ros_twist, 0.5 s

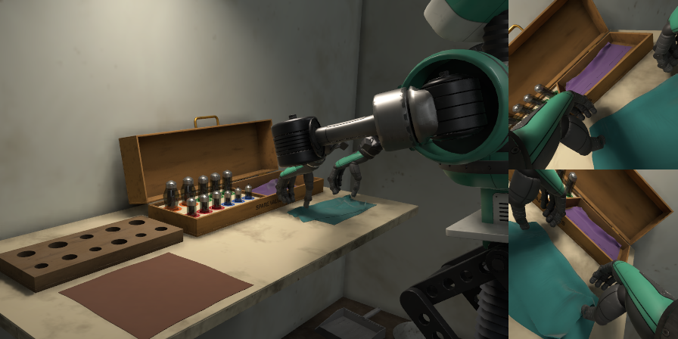R 540 -241 818, -1 1 -100, 97 23 -1, 44, tips 15 17 124, 21 76 125, 4 76 125, -12 76 122, -28 79 110. L 571 -48 818, 0 -5 -100, -99 12 -1, 45, tips 15 -17 124, 21 -76 125, 4 -76 125, -13 -77 121, -27 -79 109. Base. Camera -275 1064 1209, 66 -72 -21, -73 -68 2

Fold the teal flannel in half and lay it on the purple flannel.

right_twist: {linear: {x: 0.000, y: -0.001, z: 0.045}, angular: {x: 0.00, y: 0.00, z: 0.00}}
right_gripper: {position: 0.044}
right_thumb: {thumb_x: 0.000, thumb_y: 0.000, thumb_z: 0.000}
right_index: {index_x: 0.000, index_y: 0.000, index_z: 0.000}
right_middle: {middle_x: 0.000, middle_y: 0.000, middle_z: 0.000}
right_ring: {ring_x: 0.000, ring_y: 0.000, ring_z: 0.000}
right_little: {little_x: 0.000, little_y: 0.000, little_z: 0.000}
left_twist: {linear: {x: -0.001, y: 0.000, z: 0.046}, angular: {x: 0.00, y: 0.00, z: 0.00}}
left_gripper: {position: 0.045}
left_thumb: {thumb_x: 0.000, thumb_y: 0.000, thumb_z: 0.000}
left_index: {index_x: 0.000, index_y: 0.000, index_z: 0.000}
left_middle: {middle_x: 0.000, middle_y: 0.000, middle_z: 0.000}
left_ring: {ring_x: 0.000, ring_y: 0.000, ring_z: 0.000}
left_little: {little_x: 0.000, little_y: 0.000, little_z: 0.000}
cmd_vel: {linear: {x: 0.000, y: 0.000}, angular: {z: 0.000}}
